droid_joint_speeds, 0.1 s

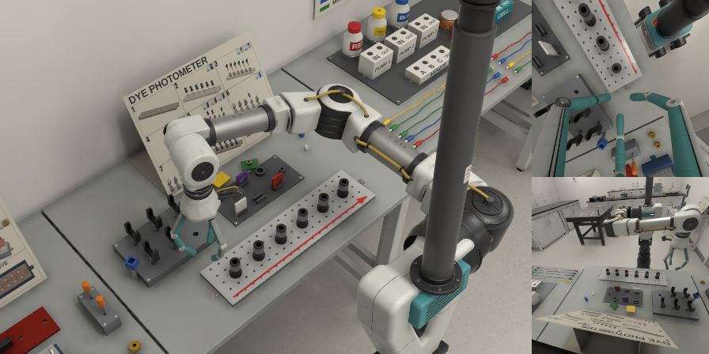R joints 100 2 -82 80 -87 99 136, 477 156 148, -1 0 -100, -54 84 1, 42, tips 0 -27 199, 24 14 199, -24 13 199. Torso joints 268. Base. Camera -300 640 1406, 51 -43 -75, -65 -76 0

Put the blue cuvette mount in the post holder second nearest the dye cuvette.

[0.00, 0.10, 0.02, 0.11, 0.01, -0.01, 0.02, 0.76, 0.000, 0.000, 0.000, 0.000, 0.000, 0.000, 0.000, 0.000, 0.000, 0.000, 0.074, 0.226, 0.00]
